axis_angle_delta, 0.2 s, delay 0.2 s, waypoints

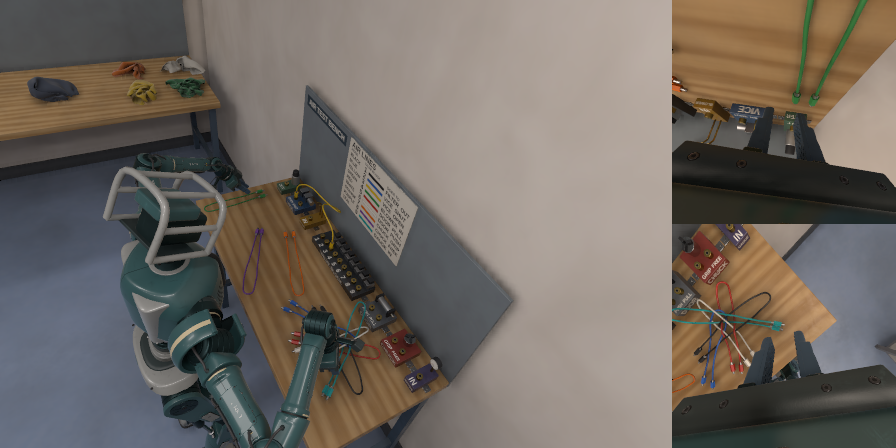R 336 -380 288, 26 -16 -95, -54 -84 0, 27. L 474 602 91, 64 -12 -76, 18 98 0, 27. Base. Camera -42 -755 1344, 44 56 -70, 85 -51 13

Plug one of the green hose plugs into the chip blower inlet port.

right position: 0.0 0.0 -0.1; rotation: 0.88 -0.48 0.02 0.4
left position: 1.4 1.1 -0.9; rotation: -0.07 -0.40 0.91 8.7; gripper: 2.7
base: 0.0 0.0 0.0
